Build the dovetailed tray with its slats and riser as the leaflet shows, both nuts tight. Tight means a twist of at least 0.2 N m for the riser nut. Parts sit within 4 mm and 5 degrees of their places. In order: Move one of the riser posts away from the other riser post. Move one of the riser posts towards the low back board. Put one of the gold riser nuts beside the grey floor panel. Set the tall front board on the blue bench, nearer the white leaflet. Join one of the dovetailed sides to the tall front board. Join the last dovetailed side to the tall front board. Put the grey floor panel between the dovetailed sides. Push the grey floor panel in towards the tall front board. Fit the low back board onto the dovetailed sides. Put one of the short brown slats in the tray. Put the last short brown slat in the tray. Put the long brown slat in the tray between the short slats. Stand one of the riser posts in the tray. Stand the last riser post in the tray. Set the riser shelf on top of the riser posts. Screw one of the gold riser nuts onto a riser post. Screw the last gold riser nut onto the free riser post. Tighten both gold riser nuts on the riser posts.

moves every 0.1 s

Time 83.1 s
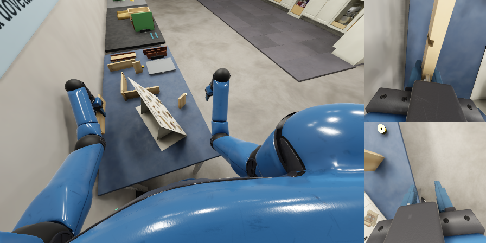C557 R553646395499595530596493526042e554636312 L379654366500600500595500531019e416610297

L513457520
L513458520
L512459519
L510467515
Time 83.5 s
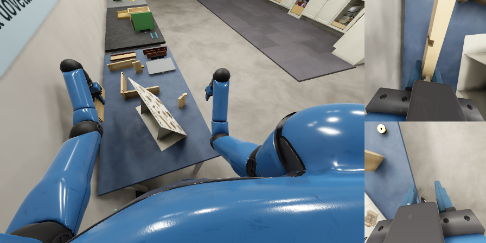C557 R553646395499595530596493526042e554636312 L385635375500600500595500531019e417598306

L506477510
L503488504
L501496501
L500499500501500500500
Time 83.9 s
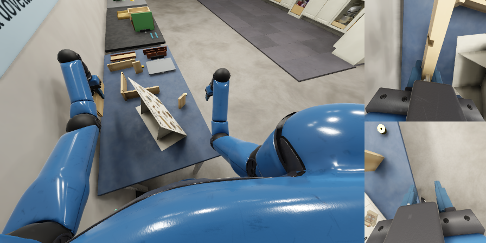C557 R553646395499595530596493526042e554636312 L386629378500600500595500531019e418593308

hold
hold
hold
R500496499e500496500 L500495499e500496500
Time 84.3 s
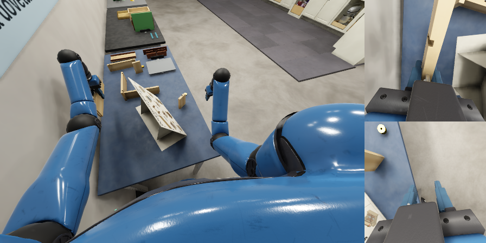C557 R553646395499595530596493526042e554636312 L386629378500600500595500531019e418593308

R500489499e500489500 L500488499e500489500
R500481499e500482500 L500481500e500482500
R500476499e500479502 L501476499e500478501
R500474500e500478503 L501473499e500477501
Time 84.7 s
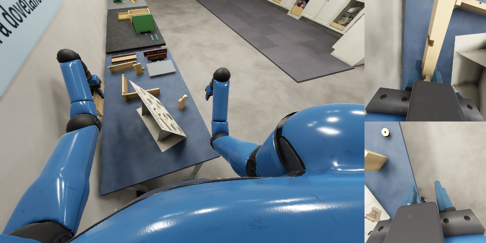C558 R553646395499595530596493526042e554636312 L386629378500600500595500531019e418593308

R501477500e500479502 L500476500e500478501
R501478500e500480501 L500478500e500479501
R500480500e500481500 L500480500e500480500
R500481500e500481499 L500480500e500480500
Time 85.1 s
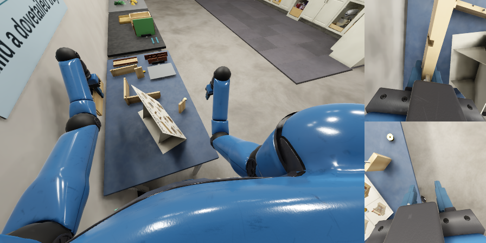C558 R553644395499595530596493526042e554636313 L386627378500600500595500531019e417592308

R500481499e500481499 L500480499e500481500
R500480499e500481500 L501480499e500481500
R500481499e500481499 L501480499e500481500
R500484500e500481498 L500483499e500481500
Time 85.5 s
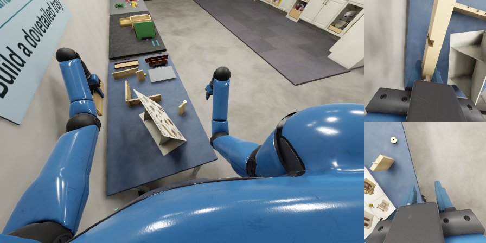C557 R553645395499595530596493526042e554635313 L386628378500600500595500531019e417591308

R500489500e500485497 L500489500e500485499
L500495500
hold
hold
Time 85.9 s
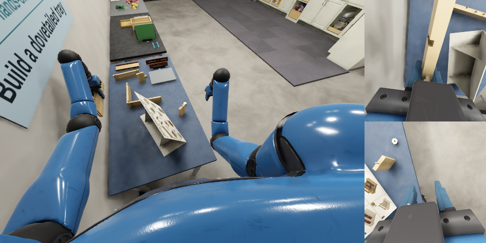C557 R552647395499595530596493526042e554637312 L386629378500600500595500531019e418593308

hold
hold
R501499499 B500499500
B499497501
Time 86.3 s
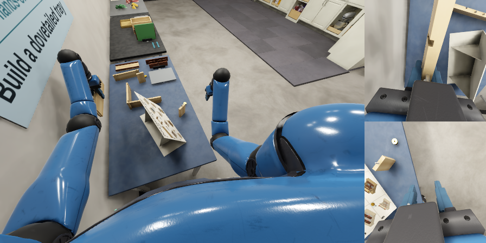C557 R553646395499595530596493526042e554636312 L386629378500600500595500531019e418593308

B497493504
B495488507
B493483509
B492479511
